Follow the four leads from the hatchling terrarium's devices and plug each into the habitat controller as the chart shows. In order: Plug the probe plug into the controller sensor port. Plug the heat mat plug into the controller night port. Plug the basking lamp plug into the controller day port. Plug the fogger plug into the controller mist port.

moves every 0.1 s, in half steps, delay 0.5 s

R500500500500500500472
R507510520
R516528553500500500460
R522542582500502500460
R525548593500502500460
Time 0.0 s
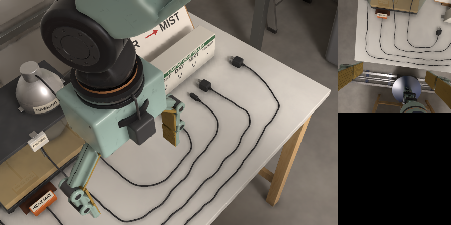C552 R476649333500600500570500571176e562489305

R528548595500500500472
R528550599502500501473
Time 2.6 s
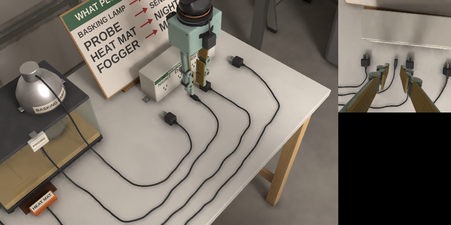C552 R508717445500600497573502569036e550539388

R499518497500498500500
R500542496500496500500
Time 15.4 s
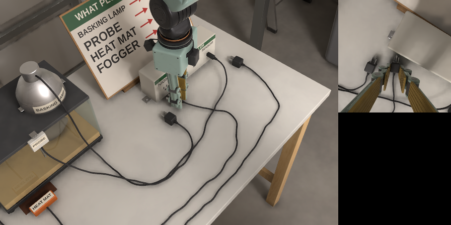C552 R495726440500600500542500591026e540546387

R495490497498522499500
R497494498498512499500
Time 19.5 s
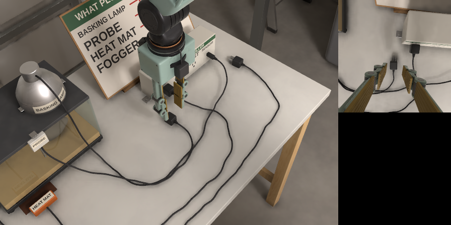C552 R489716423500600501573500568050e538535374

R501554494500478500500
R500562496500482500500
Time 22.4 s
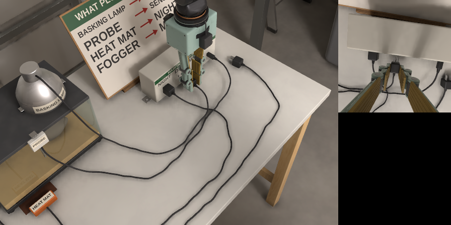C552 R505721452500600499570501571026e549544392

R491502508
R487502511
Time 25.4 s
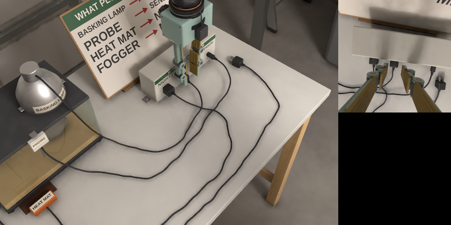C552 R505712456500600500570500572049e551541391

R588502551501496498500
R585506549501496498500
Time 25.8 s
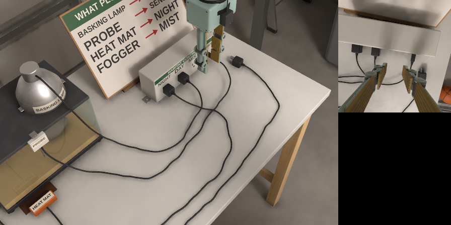C552 R523711466500600499567501574050e563539398

R531522518
hold
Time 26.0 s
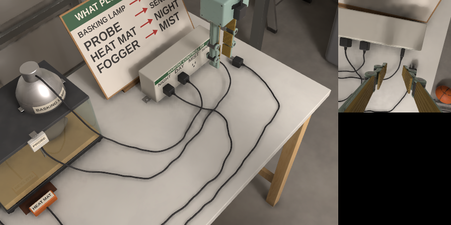C552 R533711471499600500566501575050e569539401

R500498500
hold
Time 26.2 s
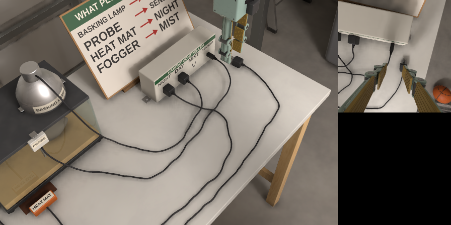C552 R541713476499600499565501576050e574541404

R500506500501498498490
R500528500500494500500
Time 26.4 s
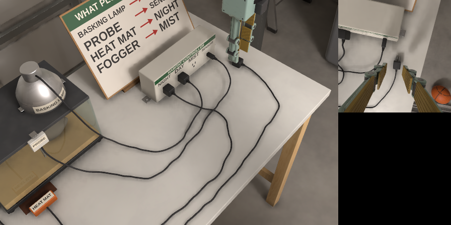C552 R545716478499600499565501576050e576543407

R500552500500492500500
R502558501
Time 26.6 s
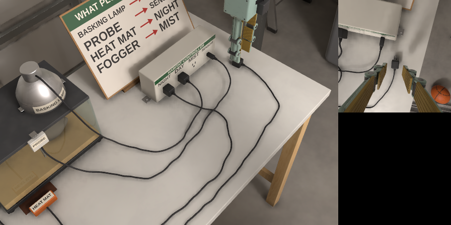C552 R545716478500600500565501576050e576543407

R499542502
R500522500
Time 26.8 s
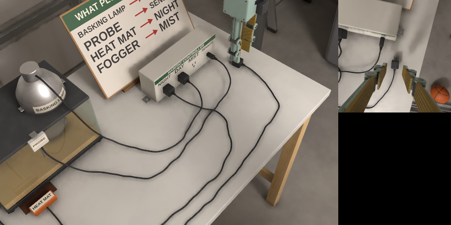C552 R545716478500600500565500576050e575543407

hold
hold
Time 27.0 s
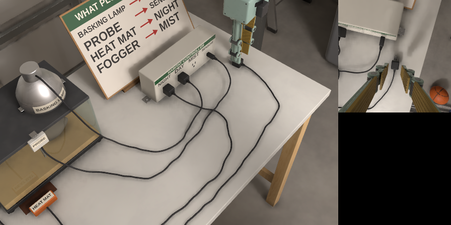C552 R545721478500600499562500578040e575546409

R500498500502498501473
hold
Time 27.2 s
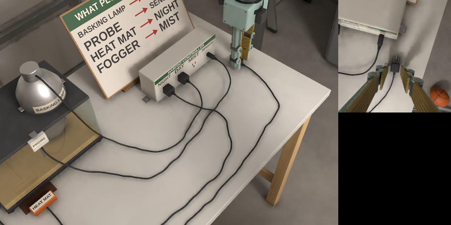C552 R545726479500600499562500579040e574550411

R500500500500500500500
hold
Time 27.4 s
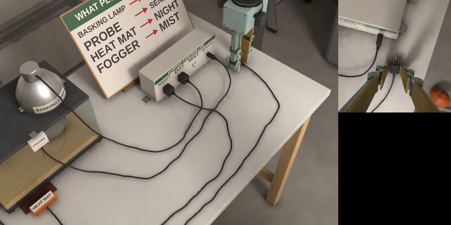C552 R545727478500600500562500579040e574550411

hold
hold
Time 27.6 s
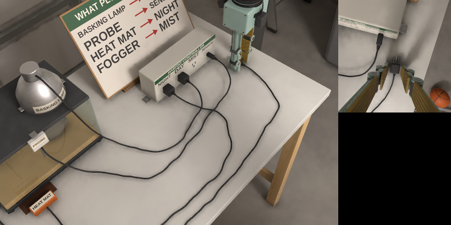C552 R545727478500600500561500579040e574550411

hold
hold
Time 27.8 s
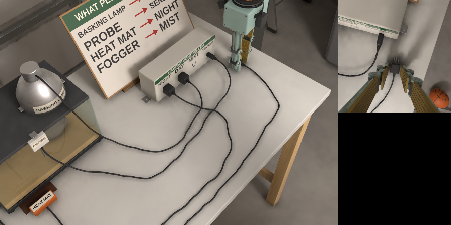C552 R545727478500600500561500579027e574550411

R500472500
R497442498500502500500
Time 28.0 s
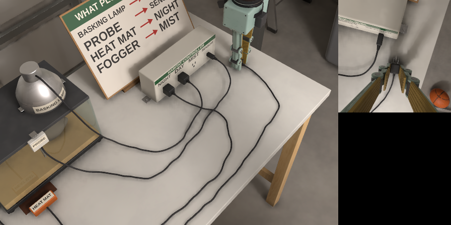C552 R545727478500600500561500579026e574550411

R476432482500504500500
R453452461498506499500
R431476444497508498500
R420490438498508499500
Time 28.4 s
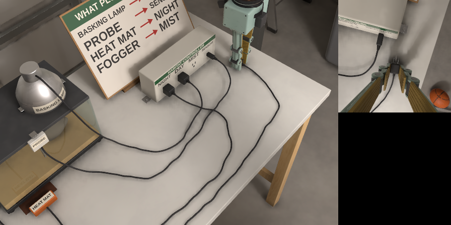C552 R545727478500600500561500579026e574549410

R415506439498508499500
R417516448497508501500
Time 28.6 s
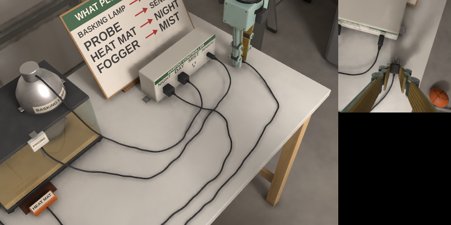C552 R544719478499600501562500578026e574543406

R432526477499506502500
R452534507
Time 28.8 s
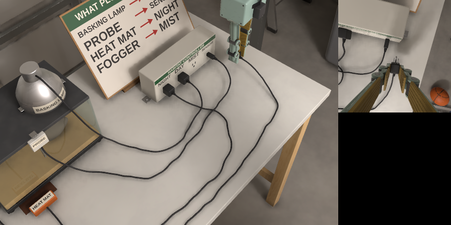C552 R539715473500600501564500577026e570540402

R475524516498502503500
R493510508
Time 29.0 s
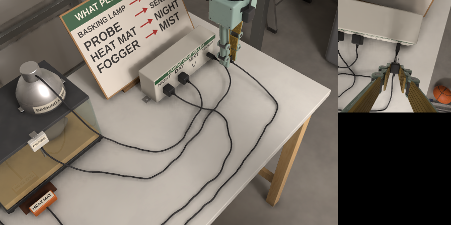C552 R530715467500600501567499575026e564540398

hold
hold
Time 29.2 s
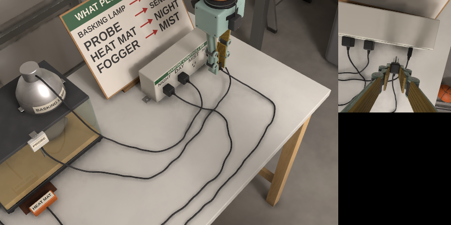C552 R521717462501600501569499573026e558542397

hold
R493498505
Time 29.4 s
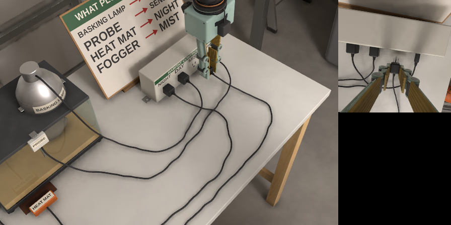C552 R517720463502600500569499572026e556546399

R487498511
R485500514
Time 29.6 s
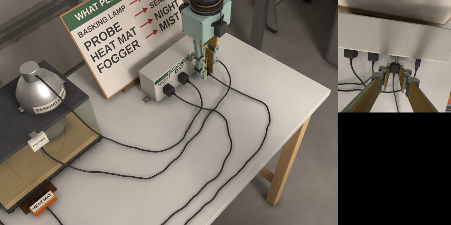C552 R517721464501600500570500572026e557546399

R485500514502500501500
R484500516
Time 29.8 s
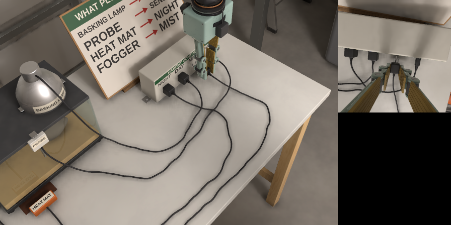C552 R517721464500600500570500572026e557546399

R480500519503500502500
R480500519
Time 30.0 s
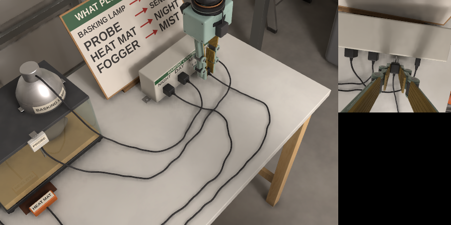C552 R516720464500600500570500572026e556546399

R483500518
R483500518
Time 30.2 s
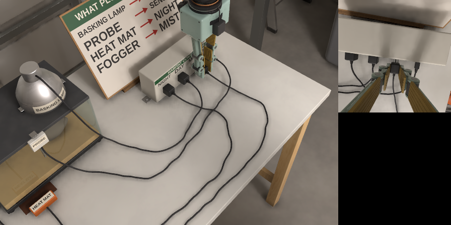C552 R514720466500600499570500572026e555548400

hold
R495500504
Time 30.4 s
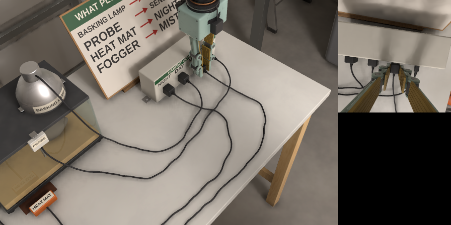C552 R513720467500600500570500572026e555549400

R503498499503500502500
R504498498
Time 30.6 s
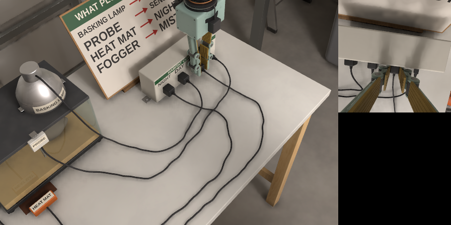C552 R512720468500600500570500572026e554550400

hold
R502498497500500500500
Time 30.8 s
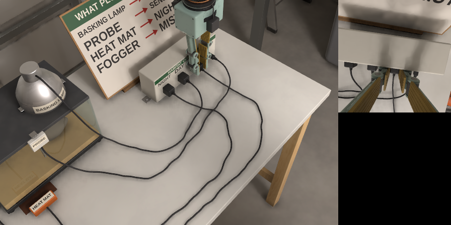C552 R511721469501600499570500572026e554550401

hold
R502498497498500499517
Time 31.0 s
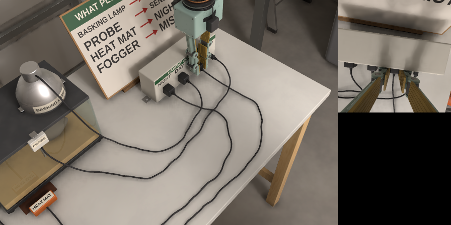C552 R511721469500600500570500572026e554550400

hold
R504498498500500500500
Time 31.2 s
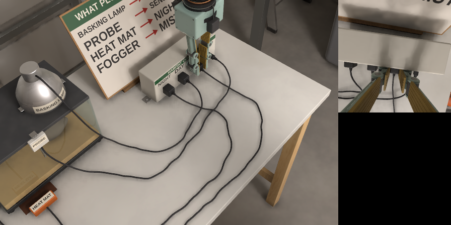C552 R511721469500600501570500572026e554549400

hold
hold
hold
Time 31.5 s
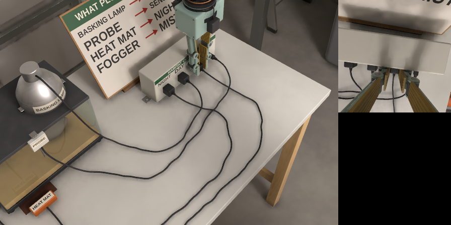C552 R511721469500600501570500572026e554549400

R508472491
R516444479500500500540
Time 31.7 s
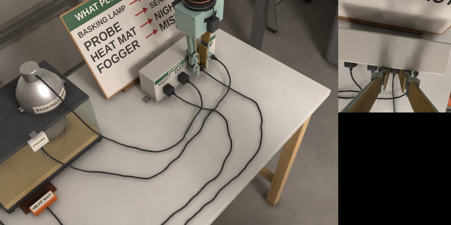C552 R512720468500600500570500572039e554549400

R530428460500500500540
R539436444498500499540
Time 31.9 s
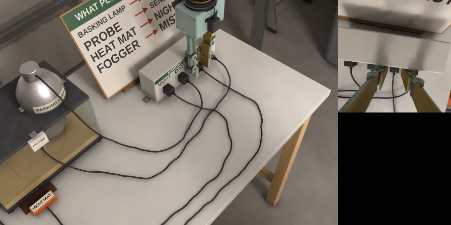C552 R512720468500600500570500572043e554549400

R546442432498500499540
R548444429498500499540
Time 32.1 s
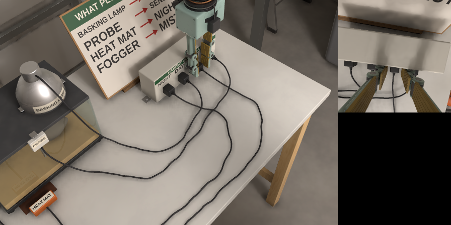C552 R512720468500600500570500572043e555547399

R544454435497500498540
R535464447495500497540
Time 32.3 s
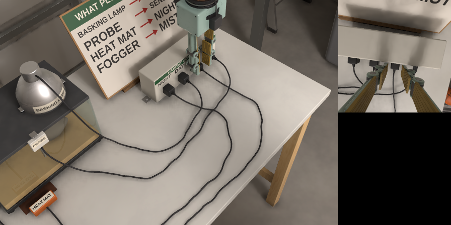C552 R514713465500600501570500572050e558540395

R521478468495500497540
R507494488495500497540
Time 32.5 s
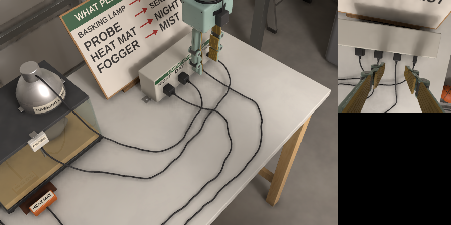C552 R518707459499600501570499572078e562532390

R500502500497500498534
hold
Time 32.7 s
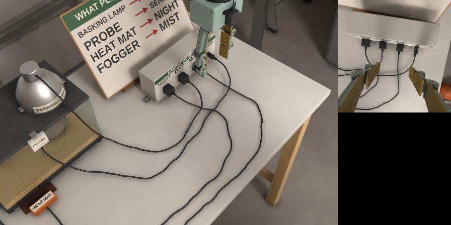C552 R523701452499600502570499572106e565524384

R500500500498500499500
hold
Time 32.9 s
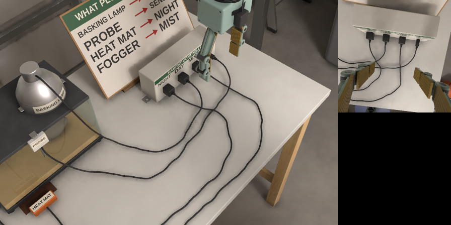C552 R527697446499600502570499572135e567521381

hold
R501498498
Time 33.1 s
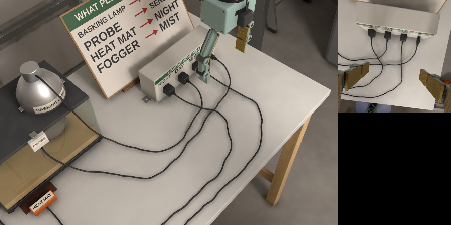C552 R527697446499600501570500572164e567521381

hold
hold
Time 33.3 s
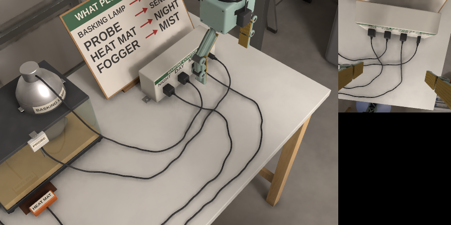C552 R527697446500600501570500572176e567521382

hold
hold
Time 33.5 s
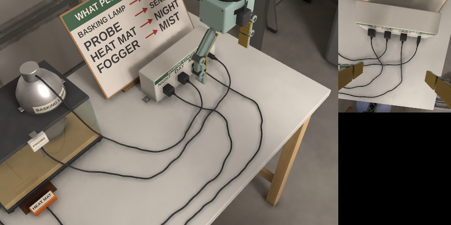C552 R527697446500600500570500572176e567522382

hold
hold
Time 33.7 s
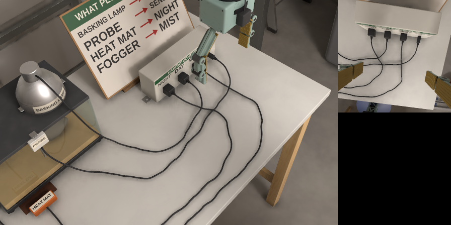C552 R527697446500600500570500572176e567521382

hold
hold
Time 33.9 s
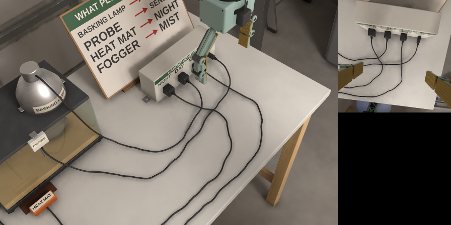C552 R527697446500600500570500572176e567521382

hold
hold
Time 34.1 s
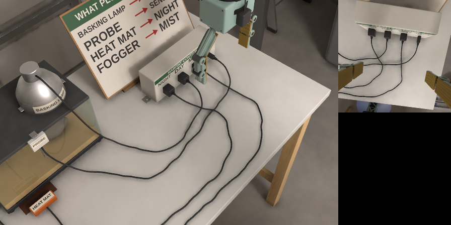C552 R527697446500600500570500572176e567521382

hold
hold
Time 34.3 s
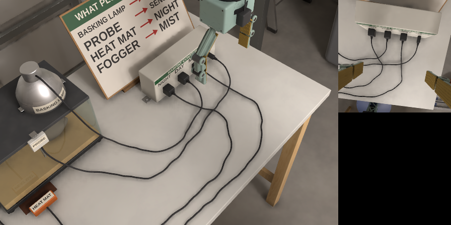C552 R527697446500600500570500572176e567521382

done
